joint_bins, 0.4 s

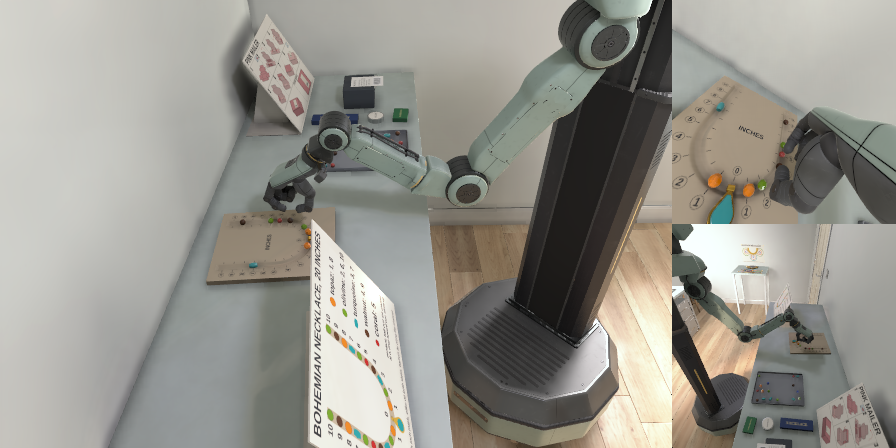R joints 39 28 97 -8 -88 12, 583 -419 63, 1 -1 -100, 60 -80 1, 12, tips 22 35 129, 23 78 131, 8 52 89, -13 48 80. Torso joints 572. Base. Camera 1071 451 859, -44 -62 -65, -77 63 -8

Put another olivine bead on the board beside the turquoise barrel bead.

155 108 163 128 114 127 27 128 128 128 128 128 128 128 128 128 128 128 128 128 128 128 128
